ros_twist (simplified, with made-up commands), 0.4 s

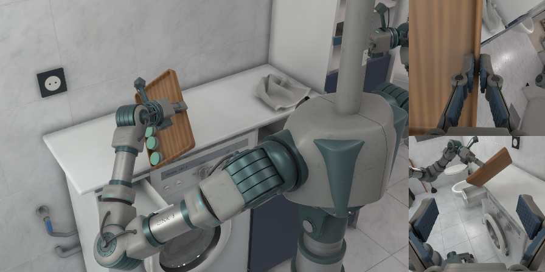R 278 -316 333, 41 91 -7, 90 -41 -11, 96. L 479 107 192, 34 -87 -35, -59 -49 65, 7. Base. Camera -529 762 925, 66 -49 -57, -60 -80 -1

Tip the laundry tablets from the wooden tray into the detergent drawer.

right_twist: {linear: {x: 0.000, y: 0.000, z: 0.000}, angular: {x: 0.00, y: 0.00, z: 0.00}}
right_gripper: {position: 0.096}
left_twist: {linear: {x: -0.022, y: 0.108, z: 0.001}, angular: {x: -0.50, y: -0.13, z: 0.42}}
left_gripper: {position: 0.000}
cmd_vel: {linear: {x: 0.000, y: 0.000}, angular: {z: 0.000}}
